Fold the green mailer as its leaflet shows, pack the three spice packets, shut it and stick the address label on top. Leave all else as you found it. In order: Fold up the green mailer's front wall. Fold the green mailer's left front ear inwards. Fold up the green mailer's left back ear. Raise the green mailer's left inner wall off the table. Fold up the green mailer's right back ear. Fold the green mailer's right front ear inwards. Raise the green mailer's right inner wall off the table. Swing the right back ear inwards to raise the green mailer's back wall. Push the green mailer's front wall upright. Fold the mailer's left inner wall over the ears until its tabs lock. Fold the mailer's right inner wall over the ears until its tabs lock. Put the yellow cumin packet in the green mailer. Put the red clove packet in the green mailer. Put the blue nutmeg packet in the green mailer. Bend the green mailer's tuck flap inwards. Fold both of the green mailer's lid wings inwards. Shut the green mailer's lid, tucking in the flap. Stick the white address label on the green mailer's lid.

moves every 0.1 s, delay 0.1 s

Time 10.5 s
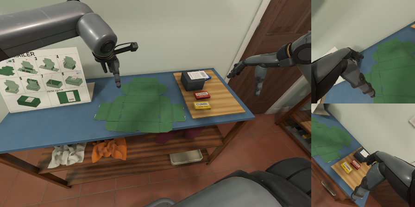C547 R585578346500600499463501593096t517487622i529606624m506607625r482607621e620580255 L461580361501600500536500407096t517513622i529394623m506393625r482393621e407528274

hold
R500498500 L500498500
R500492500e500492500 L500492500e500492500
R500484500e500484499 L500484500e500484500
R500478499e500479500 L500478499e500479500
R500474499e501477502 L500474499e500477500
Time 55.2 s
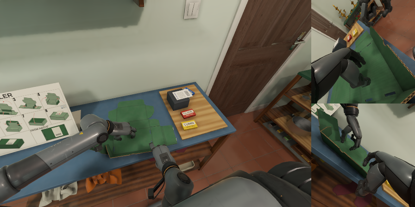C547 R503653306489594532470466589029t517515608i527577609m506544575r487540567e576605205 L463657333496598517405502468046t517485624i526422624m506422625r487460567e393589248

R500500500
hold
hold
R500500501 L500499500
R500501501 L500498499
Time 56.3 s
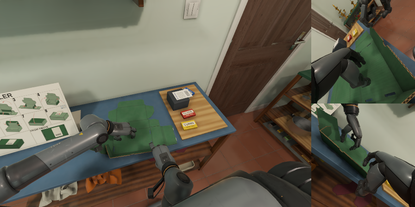C547 R503654307489594532470466589029t517515608i527578609m506544575r487540567e577606208 L463657333496598517405502468047t517485624i526422624m506422625r487460567e393589248

R499526519501500500500e501516522 L501516499
R499524517 L501510500
R499515510 L500507499
R501506504m500500501 L499507499
R508500509 L499510498
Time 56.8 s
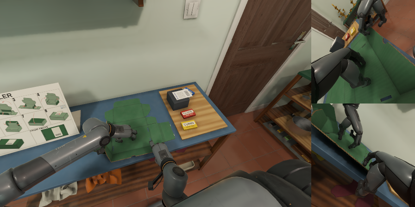C547 R502664314489594533470465589029t517515608i527578609m506544573r487540567e576612215 L464662334496598518405502468046t517485624i526422624m506422625r487460567e394591248

R514497517m500500502 L499512498
R513493521 Li500498501
R509489523
R502486523 L498512498
R495485522 Li500496501
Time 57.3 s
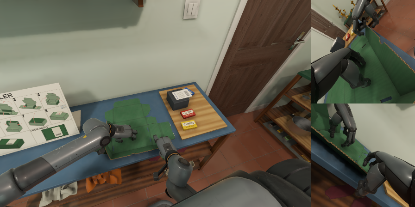C547 R507660324489594533470465589029t517515608i527578609m506544576r487540567e581614224 L464662334497598518405503468047t516486623i526424624m506422625r487460567e394592249

R488487519m500500499 Lt501498500
R483488517e492511522 Li500495501
R478491513e488511519
R475493508e484511514 Lt501498500i500494501
R474497502
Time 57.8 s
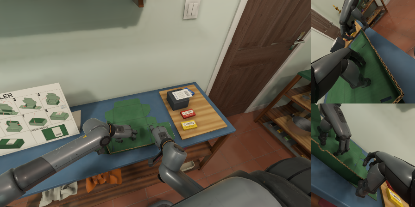C547 R499654332489594533470465589029t517515608i527578609m506544575r487540567e575620234 L464662334497598518405503468047t516486623i526424624m506422625r487460567e394592249

R474501497 Lt501497500
R477505492 Li501493501
R482505490e495502501
R497497495e506499504
R512485504 Li501493501
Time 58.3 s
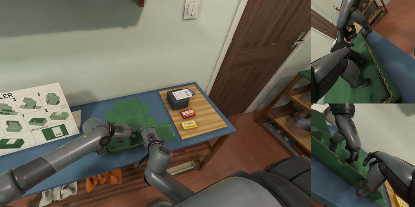C547 R489654328489594533470465589029t517515608i527578609m506544575r487540567e571622235 L464662334497598518405503468046t517485623i526423625m506422625r487460567e395592249

R517473511
R516468514
R510478510
R503493504 Lt502498501i501492501
hold
